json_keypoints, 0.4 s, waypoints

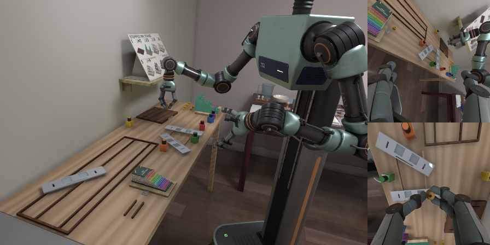R 488 -388 185, 1 0 -100, 86 -51 0, 6, tips 0 -12 145, 12 12 147, -12 11 146. L 330 75 251, 35 -79 -50, -27 -60 75, 126, tips 0 75 145, 12 -74 147, -12 -74 147. Base. Camera 629 867 615, -17 -91 -39, -99 16 5
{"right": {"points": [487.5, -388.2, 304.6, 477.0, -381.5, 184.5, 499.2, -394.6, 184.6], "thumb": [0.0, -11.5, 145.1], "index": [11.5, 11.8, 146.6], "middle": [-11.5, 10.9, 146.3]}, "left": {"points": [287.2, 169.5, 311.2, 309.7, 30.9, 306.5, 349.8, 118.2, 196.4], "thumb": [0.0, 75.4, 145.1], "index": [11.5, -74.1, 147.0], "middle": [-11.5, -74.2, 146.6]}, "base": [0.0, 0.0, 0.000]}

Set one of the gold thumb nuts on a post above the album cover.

{"right": {"points": [489.4, -388.4, 304.3, 480.2, -382.9, 184.4, 497.5, -393.1, 184.3], "thumb": [0.0, -3.8, 142.1], "index": [11.5, 5.6, 144.2], "middle": [-11.5, 6.0, 144.3]}, "left": {"points": [288.0, 170.3, 310.5, 310.5, 31.7, 305.7, 350.3, 119.0, 195.5], "thumb": [0.0, 75.4, 145.5], "index": [11.5, -73.4, 147.2], "middle": [-11.5, -73.7, 146.7]}, "base": [-7.3, -34.0, 0.225]}
